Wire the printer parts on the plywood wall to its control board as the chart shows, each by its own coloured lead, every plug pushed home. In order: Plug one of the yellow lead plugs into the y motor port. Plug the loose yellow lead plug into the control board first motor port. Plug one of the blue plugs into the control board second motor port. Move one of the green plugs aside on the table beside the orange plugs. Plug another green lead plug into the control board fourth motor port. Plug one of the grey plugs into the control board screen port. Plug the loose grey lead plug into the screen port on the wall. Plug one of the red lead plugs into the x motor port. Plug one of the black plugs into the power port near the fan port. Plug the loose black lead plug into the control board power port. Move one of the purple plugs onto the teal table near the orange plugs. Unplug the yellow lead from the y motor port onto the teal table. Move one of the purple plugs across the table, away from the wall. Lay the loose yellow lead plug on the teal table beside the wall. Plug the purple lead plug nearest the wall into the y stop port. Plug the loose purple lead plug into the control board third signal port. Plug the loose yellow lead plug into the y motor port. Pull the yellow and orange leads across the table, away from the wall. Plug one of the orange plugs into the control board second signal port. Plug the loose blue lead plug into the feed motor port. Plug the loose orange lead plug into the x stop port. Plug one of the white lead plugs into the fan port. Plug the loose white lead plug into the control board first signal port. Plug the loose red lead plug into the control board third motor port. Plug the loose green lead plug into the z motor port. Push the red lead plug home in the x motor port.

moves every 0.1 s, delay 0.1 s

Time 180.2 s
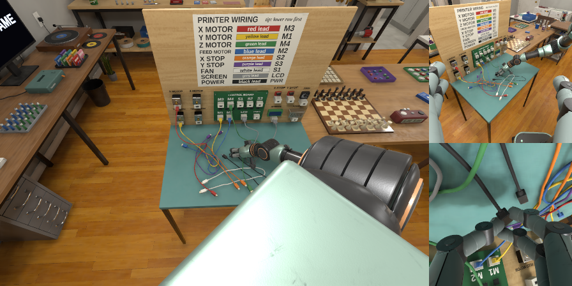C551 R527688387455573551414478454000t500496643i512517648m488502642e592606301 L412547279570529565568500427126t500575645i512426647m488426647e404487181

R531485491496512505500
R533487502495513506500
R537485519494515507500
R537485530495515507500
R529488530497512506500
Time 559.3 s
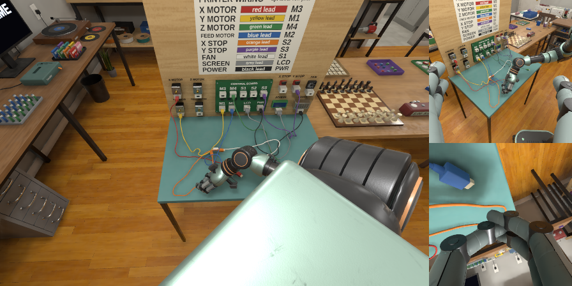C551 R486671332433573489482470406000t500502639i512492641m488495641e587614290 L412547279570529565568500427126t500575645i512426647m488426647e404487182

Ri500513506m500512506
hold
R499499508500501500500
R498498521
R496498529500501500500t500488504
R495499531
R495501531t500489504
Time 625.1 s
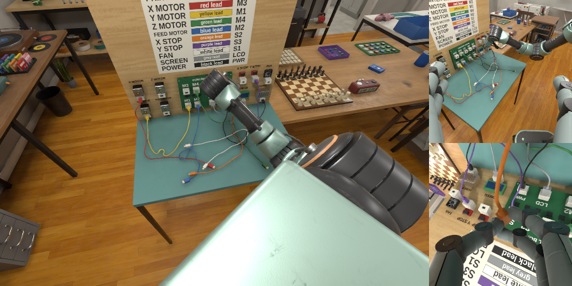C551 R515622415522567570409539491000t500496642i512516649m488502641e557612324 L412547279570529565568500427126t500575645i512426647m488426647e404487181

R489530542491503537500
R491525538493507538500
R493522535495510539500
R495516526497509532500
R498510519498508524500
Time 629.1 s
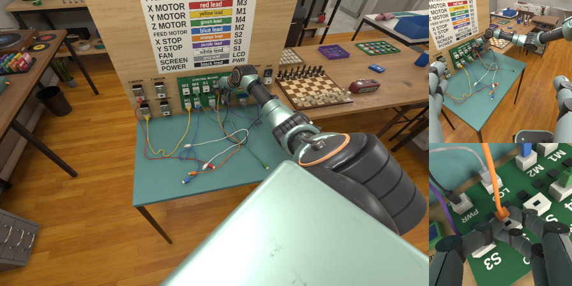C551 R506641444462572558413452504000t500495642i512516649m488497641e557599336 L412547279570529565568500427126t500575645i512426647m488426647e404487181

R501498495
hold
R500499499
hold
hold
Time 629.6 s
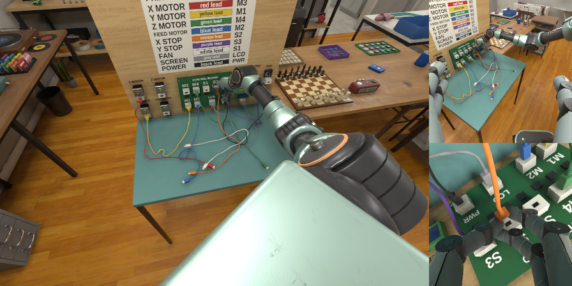C551 R507640443463572558413452504000t500495642i512516649m488497641e558600335 L412547279570529565568500427126t500575645i512426647m488426647e404487181

hold
hold
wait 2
R500494500
R500489501
R500485502
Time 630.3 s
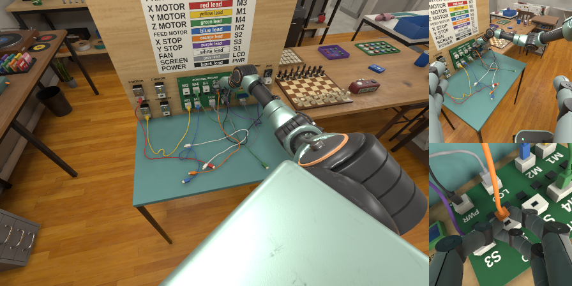C551 R507639444462572558413452504000t500495642i512516649m488497641e558599335 L412547279570529565568500427126t500575645i512426647m488426647e404487181

R499484504
R499486507
R498489509
R498493510
R498497509
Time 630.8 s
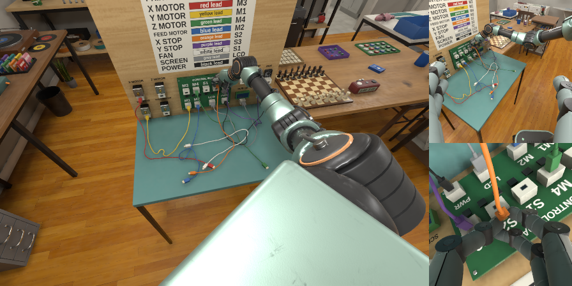C551 R506633448462572558413451504000t500495642i512516649m488497641e556596338 L412547279570529565568500427126t500575645i512426647m488426647e404487181

R499501506
R499502503
R500502500
R500502499
R501502498
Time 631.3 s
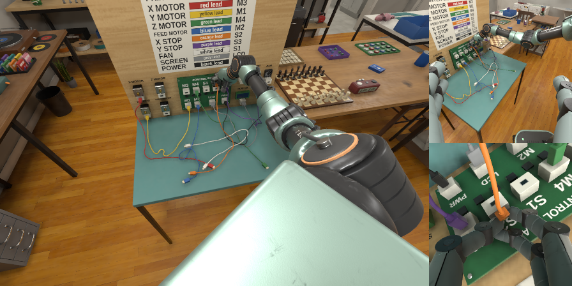C551 R505634450462572558413452504000t500495642i512516649m488497641e552595340 L412547279570529565568500427126t500575645i512426647m488426647e404487181

R500502498
R500502499
R500503499
hold
R500503499500500500500
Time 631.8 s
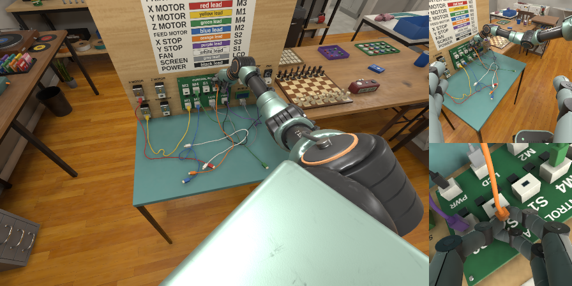C551 R505635451462572558413451504000t500495642i512516649m488497641e551595341 L412547279570529565568500427126t500575645i512426647m488426647e404488182

hold
hold
R500503498
R501503497
R501503497
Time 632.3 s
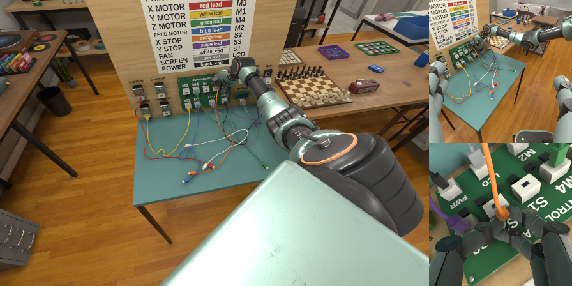C551 R505635451462571559413451503000t500495642i512516649m488497641e551595341 L412547279570529565568500427126t500575645i512426647m488426647e404487182

R501503497
R501502497
R501502497
hold
hold
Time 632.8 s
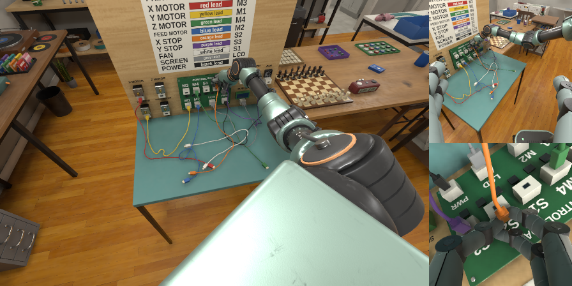C551 R505635450462571559413451503000t500495642i512516649m488497641e553596340 L412547279570529565568500427126t500575645i512426647m488426647e404487181

R501502497
R501503496
hold
hold
hold
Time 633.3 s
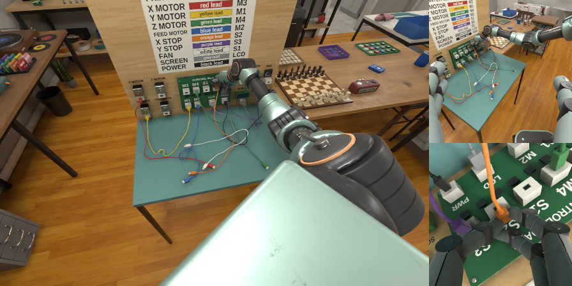C551 R505636449462571559413451503000t500495642i512516649m488497641e553596339 L412547279570529565568500427126t500575645i512426647m488426647e404487181

hold
R501500497
R501497496
R502496493
R503496490
R503498488
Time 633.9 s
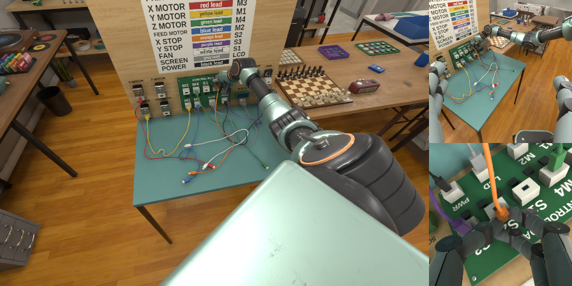C551 R506635448462572558413451504000t500495642i512516649m488497641e555597339 L412547279570529565568500427126t500575645i512426647m488426647e404487181

R503502486
R503508487500499501500
R503512491500498501500
R502512495500496501500
R501509498500496502500
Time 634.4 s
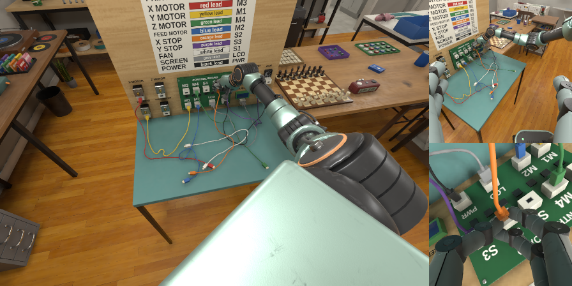C551 R507638443461572558413451502000t500495642i512516649m488497641e561599335 L412547279570529565568500427126t500575645i512426647m488426647e404487181

hold
R501501498
hold
hold
R500498499
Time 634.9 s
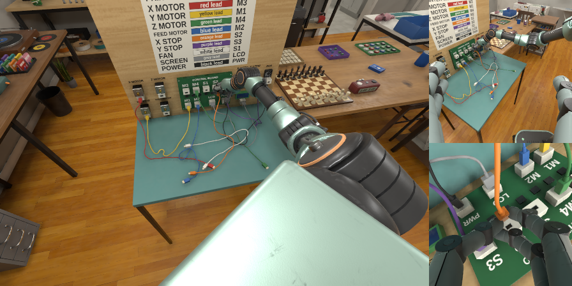C551 R507641442458571556414449500000t500495642i512516649m488497641e561599335 L412547279570529565568500427126t500575645i512426647m488426647e404487181

hold
hold
hold
R504498485
R508499471501499500500
R512502459501498500500
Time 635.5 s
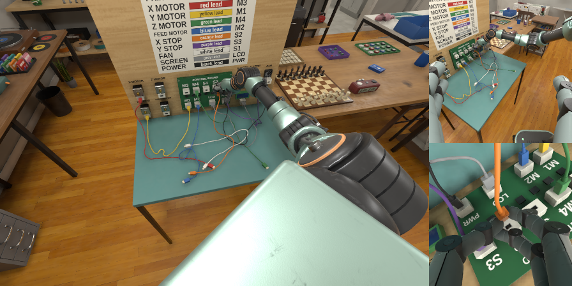C551 R508641440458571556414449500000t500495642i512516649m488497641e564600333 L412547279570529565568500427126t500575645i512426647m488426647e404487181

R514506454502495499500
R514512453504485498500
R513516456506476496500
R511518462507471495500
R508517469507471494500
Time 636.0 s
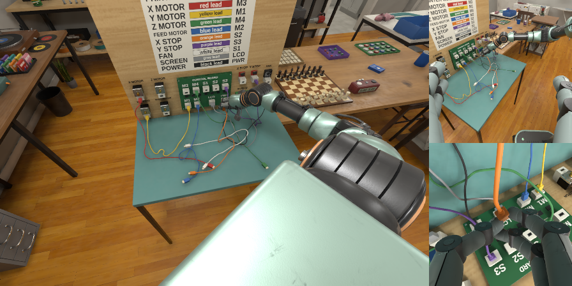C551 R514647416448569550415455474000t500495642i512516649m488497641e591588324 L412547279570529565568500427126t500575645i512426647m488426647e404487182

R505517474507472494500
R503518475508471494500
R498521473508469495500
R493526469509466494500
R485530470509469494500
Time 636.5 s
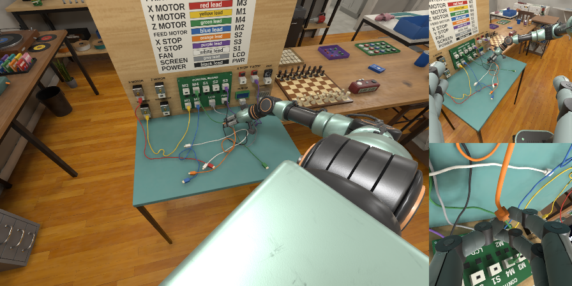C551 R515657403435570530433468433000t500495642i512516649m488497641e593589321 L412547279570529565568500427126t500575645i512426647m488426647e404487182

R479532473507474495500
R473532477505483496500
R469532482502492498500
R472527489501498499500
R479520495
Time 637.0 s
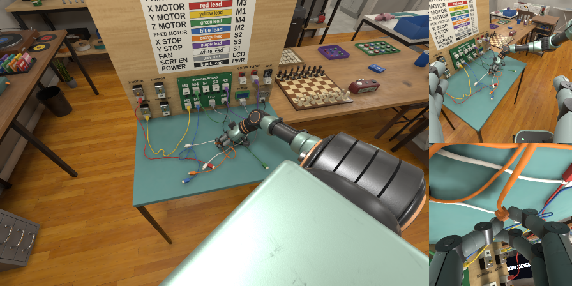C551 R503674390432573512463480409000t500495642i512516649m488497641e579607316 L412547279570529565568500427126t500575645i512426647m488426647e404487181

R489510498
hold
R500499500500500500500
R501499500
hold
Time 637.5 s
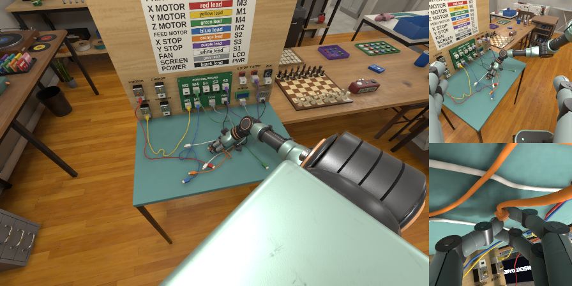C551 R497679389432573512463480409000t500495642i512516649m488497641e572612315 L412547279570529565568500427126t500575645i512426647m488426647e404487181

hold
Rt500514492i500476489m500500498
Rt500486499i500507500
Rt500489497i500509500
Rt500490496i500512500m500499498
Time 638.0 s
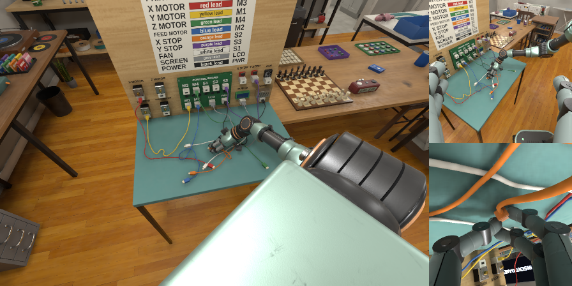C551 R497679389432573512463480409003t500488641i512519648m488497640e572612315 L412547279570529565568500427126t500575645i512426647m488426647e404487181

Rt500491501i500507500
Rt500495504i500499499
Rt500497505i500496499
Ri500496499
Rt500500502
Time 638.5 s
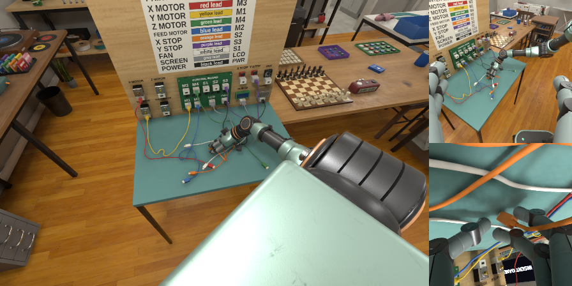C551 R497679389432573512463480409013t500480644i512523648m488497639e572612315 L412547279570529565568500427126t500575645i512426647m488426647e404487181

hold
Ri500499499
hold
hold
hold
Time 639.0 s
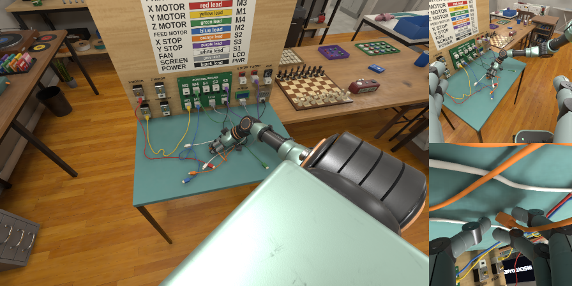C551 R497679389432573512463480409012t500480645i512521647m488497639e572612315 L412547279570529565568500427126t500575645i512426647m488426647e404487181

Ri500499500
Rm500501501
hold
Ri500498500
hold
hold
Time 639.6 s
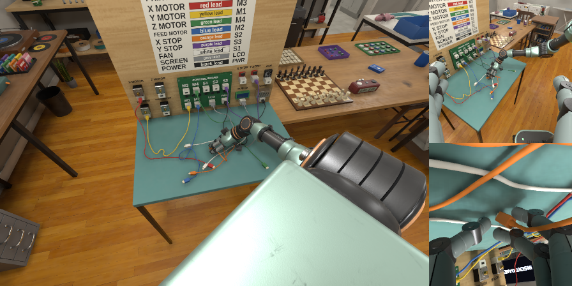C551 R497679389432573512463480409013t500480645i512521647m488498639e572612315 L412547279570529565568500427126t500575645i512426647m488426647e404487181

hold
R500498496m500526508
R499496494m500531508
R498493493i500498499m500532507
R498489494i500493497m500527505
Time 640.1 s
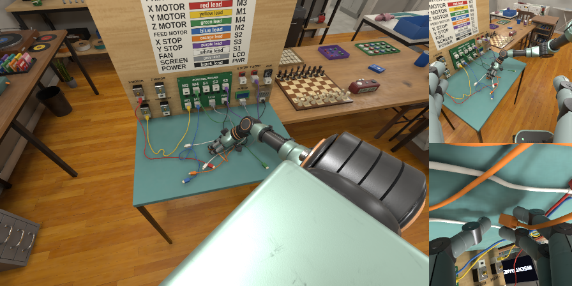C551 R497679388432573512463480409020t500480645i512526648m488508643e573612314 L412547279570529565568500427126t500575645i512426647m488426647e404487181

R500484495i500487496m500524504
R502480497500501500500i500483496m500522504
R506483497500507500500i500479495m500522504
R508489496500514500500i500477494
R509492494500518500500i500475493
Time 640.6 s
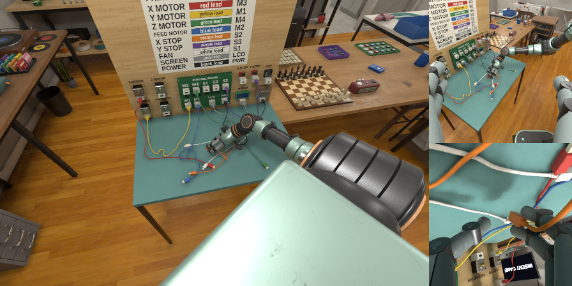C551 R498672386433573515459480411029t500480645i512533649m488520646e580608313 L412547279570529565568500427126t500575645i512426647m488426647e404487181

R509492493500519500500i500474493m500519503
R508492493500519500500i500473492
R508492494500519501500i500473492
R508492494500518501500i500473491m500519503
R507492494500517501500i500473491
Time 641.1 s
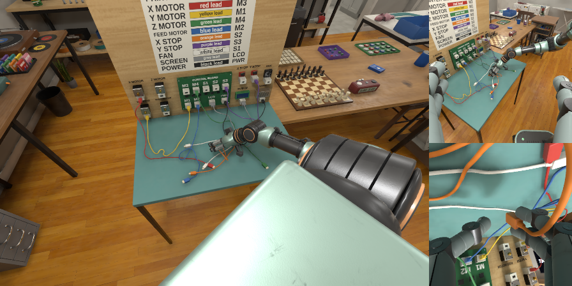C551 R502668384442573536432481429026t500480645i512525647m488519646e590603309 L412547279570529565568500427126t500575645i512426647m488426647e404487182

R504494497500511500500
R502497499500505500500i500496499m500501500
Ri500513505m500487498
Ri500518507m500483497
hold
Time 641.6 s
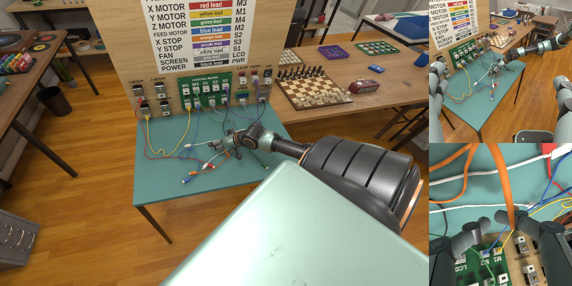C551 R504666383448573545421480441022t500480645i512503641m488533649e593602307 L412547279570529565568500427126t500575645i512426647m488426647e404487182

Ri500509503m500493499
hold
Rm500498500
hold
hold
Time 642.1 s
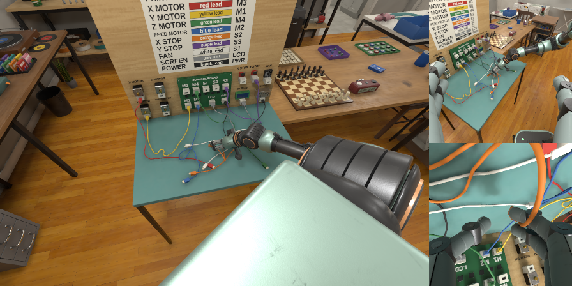C551 R504666383448573545421480441023t500480645i512519647m488520647e593602307 L412547279570529565568500427126t500575645i512426647m488426647e404487182

hold
hold
R501501501499500497500t500494500i500506500m500506500
R501502502498499493500t500486500i500515500m500514500
R500504504497498490500t500483500i500517500m500517500
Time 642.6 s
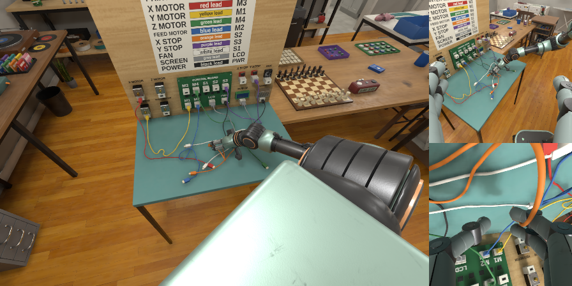C551 R504667383449574544421481442024t500479645i512520647m488520647e592602307 L412547279570529565568500427126t500575645i512426647m488426647e404487182

R500505505496498488500
R500507507494498485500
R500508508494498483500
R500508508494497483500
R500507506494497484500
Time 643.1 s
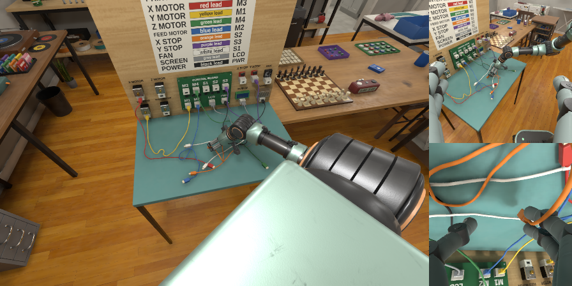C551 R505671386467587536421495439057t500462645i512536647m488537647e580611309 L412547279570529565568500427126t500575645i512426647m488426647e404487182

R500507506494498485500
R500506505495499487500
R500504504497499490500
R500502502498499493500
R500498500499498497500
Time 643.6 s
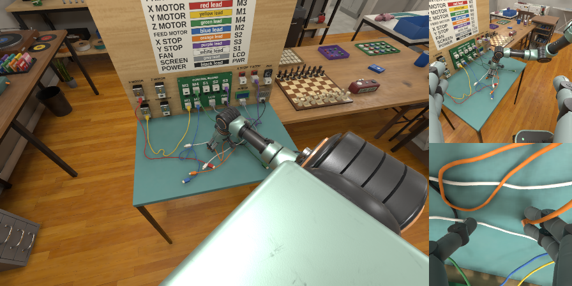C551 R505675389488596526423508436058t500462645i512537647m488537647e563617313 L412547279570529565568500427126t500575645i512426647m488426647e404487181

R499493499499497500500
R498487498500495503500
R497482498500493505500
R496478497500491506500
R496476498500491507500
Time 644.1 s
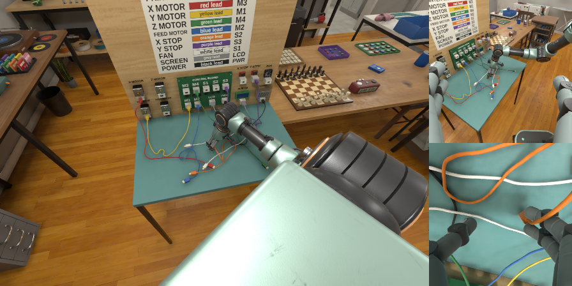C551 R504670389485596524428506431058t500462645i512537647m488537647e565616314 L412547279570529565568500427126t500575645i512426647m488426647e404487181

R496478497500491506500
R497482497500493505500
R498488498500496503500
hold
hold
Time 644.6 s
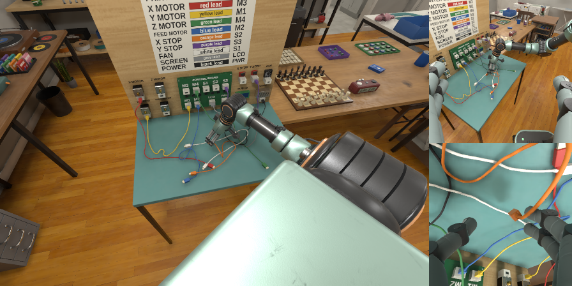C551 R502661388474594522438501422058t500462645i512537647m488537647e572610318 L412547279570529565568500427126t500575645i512426647m488426647e404487181

hold
hold
hold
hold
hold
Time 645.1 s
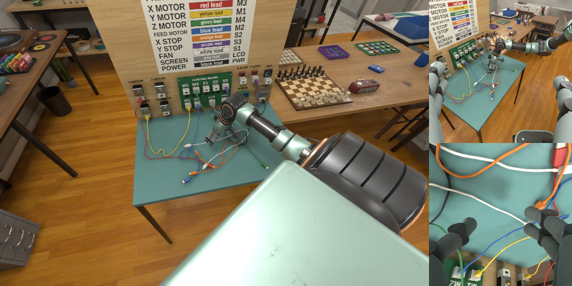C551 R502661388473594521438500422058t500462645i512537647m488537647e572610318 L412547279570529565568500427126t500575645i512426647m488426647e404487181

hold
hold
hold
R497500490501493507500t500504500i500496500m500496500
R493502478502487513500t500512500i500488500m500488500
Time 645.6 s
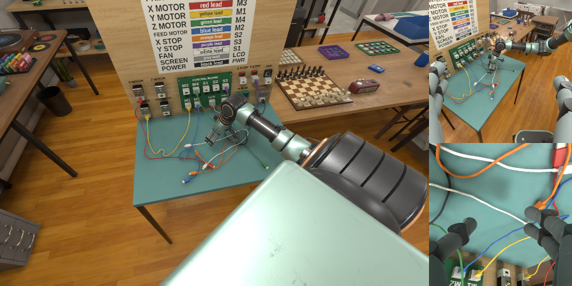C551 R502661388474594521438500422058t500462645i512537647m488537647e572610318 L412547279570529565568500427126t500575645i512426647m488426647e404487181

R488505460501483516500t500512500i500488500m500488500
R483506447500481518500t500512500i500488500m500488500
R479507442499481519500t500504499i500497499m500497499
R478509444498481518500t500513496i500489497m500489497
R481515461497485514500t500502500i500498500m500498500
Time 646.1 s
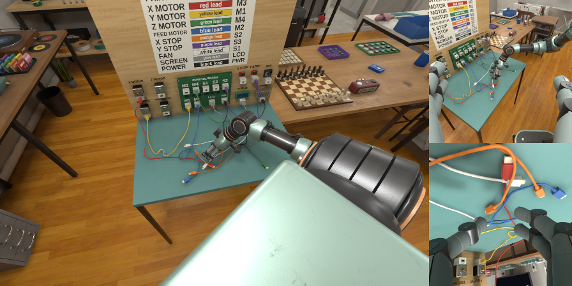C551 R493664367444582510465487407031t500476645i512524647m488524647e586606310 L412547279570529565568500427126t500575645i512426647m488426647e404487182

R486518480497490509500t500511497i500491498m500491498
R491513492498495505500t500498502i500500501m500500501
Rt500505499i500495499m500495499
Rt500496502i500503501m500503501
Ri500502501m500502501
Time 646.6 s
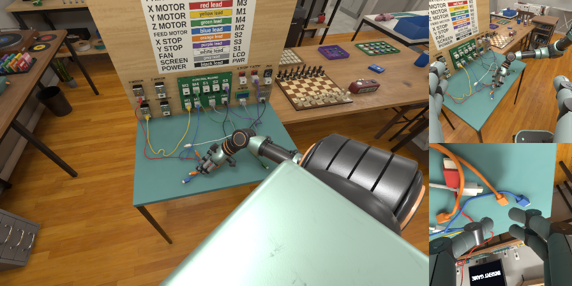C551 R486670356431573497482480404017t500483644i512517645m488517645e583612303 L412547279570529565568500427126t500575645i512426647m488426647e404487181

R500499499
R495502499t500498501
R489504499
R486505498
R485505499
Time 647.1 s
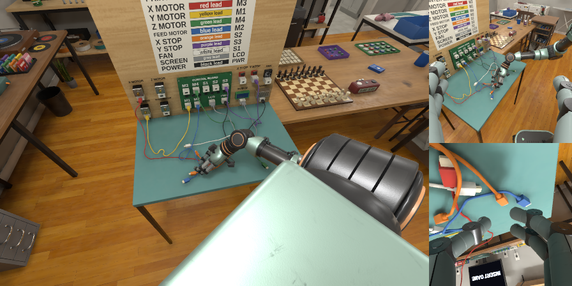C551 R484671356431573497482480404023t500480645i512519646m488519646e580615302 L412547279570529565568500427126t500575645i512426647m488426647e404487182

R486506498
R487506498
R487507498
R488508499500499500500
R490511498
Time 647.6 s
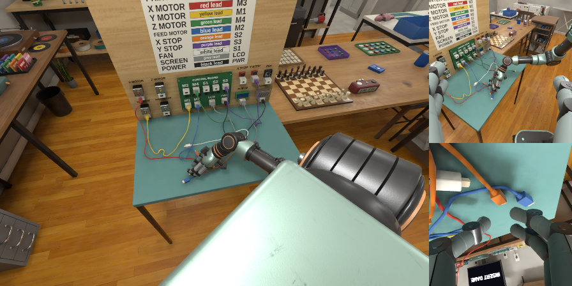C551 R477674356431573497482480404023t500479646i512519646m488519646e570621299 L412547279570529565568500427126t500575645i512426647m488426647e404487182

R494512498500499500500
R500510495
R507506494501499500500
R512503495
R514500497
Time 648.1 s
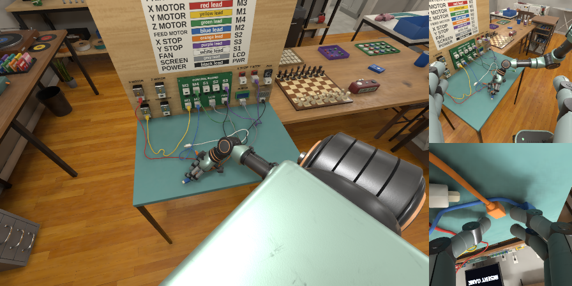C551 R475680354432573496484480403023t500479646i512519646m488519646e567623297 L412547279570529565568500427126t500575645i512426647m488426647e404487181

R512500501
R507500504
R503500504
hold
Rt500499500
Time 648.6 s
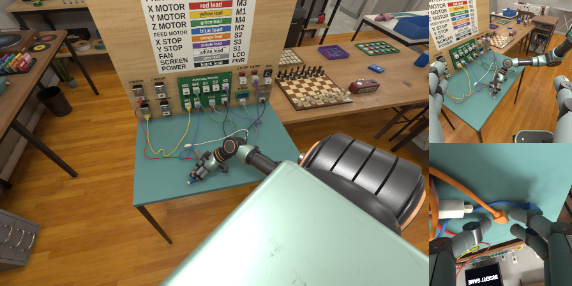C551 R479680355431573496485481403022t500480645i512520646m488519646e570621298 L412547279570529565568500427126t500575645i512426647m488426647e404487182

hold
Rt500498500
Rt500503500i500496500m500496500
Rt500504500i500495500
Rm500495500
Rt500504500i500495500m500495500
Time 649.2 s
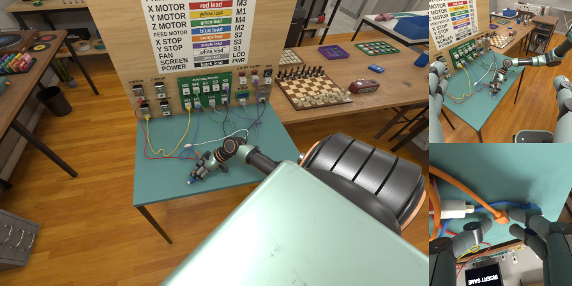C551 R479680355432573496485481403018t500482645i512518647m488517646e570621298 L412547279570529565568500427126t500575645i512426647m488426647e404487182

Rt500504500i500495500m500495500
Rt500504500i500494500m500495500
Rt500504500i500494499m500495500
Rt500504500i500493499m500495500
Rt500499500i500497499m500495500
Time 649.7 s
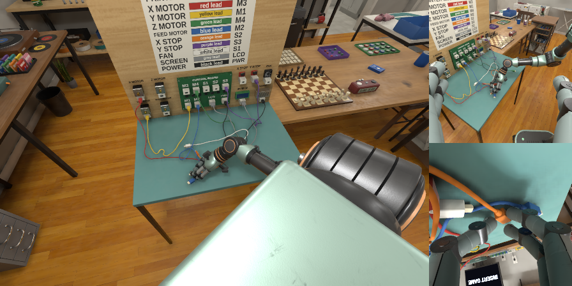C551 R479680355432573496485480403008t500487645i512515648m488510647e570621299 L412547279570529565568500427126t500575645i512426647m488426647e404487182

Rm500495500
Rm500495500
Rm500495500
Rt500501500m500499500
Rt500512495i500488496m500492496
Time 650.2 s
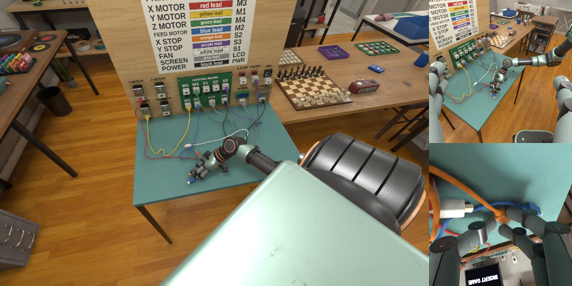C551 R479680355432573496485480403006t500486645i512515647m488504647e570621299 L412547279570529565568500427126t500575645i512426647m488426647e404487182

Rt500523488i500479491m500484490
Rt500529483i500473487m500479487
hold
Rt500524485m500484490
hold
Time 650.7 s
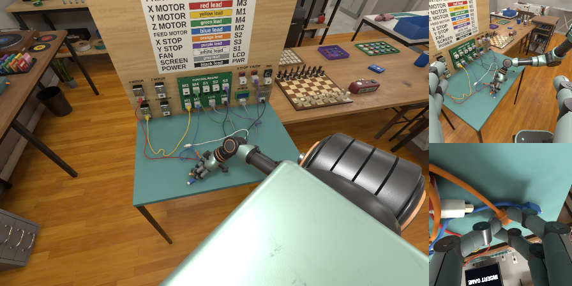C551 R479680355432573496485480403000t500493643i512515647m488497643e570621298 L412547279570529565568500427126t500575645i512426647m488426647e404487182

hold
Rm500502498
hold
Rm500501497
Ri500471486m500497496
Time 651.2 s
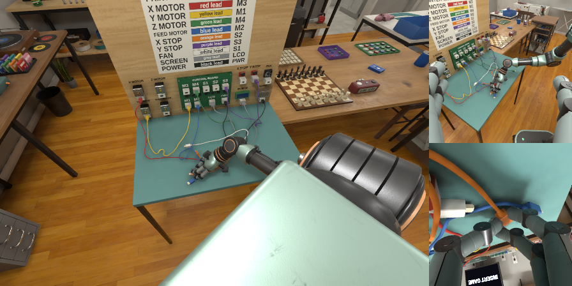C551 R479680355432573496485480403000t500495642i512516648m488501643e570621299 L412547279570529565568500427126t500575645i512426647m488426647e404487182

Rt500520487
Rt500520488
hold
hold
hold
R504488502495499498500
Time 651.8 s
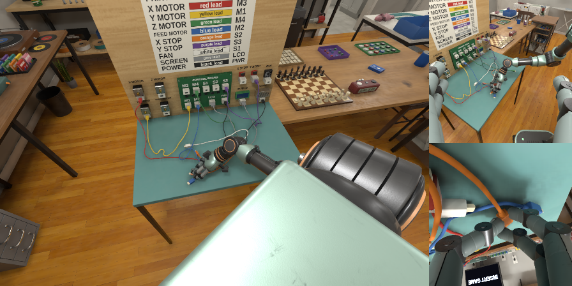C551 R479680355432573496485481403000t500496641i512517648m488502642e570621299 L412547279570529565568500427126t500575645i512426647m488426647e404487182

R509475506491498496500
R515461513488498492500
R522457517487499489500
R526457521488502488500
R529458524489504487500
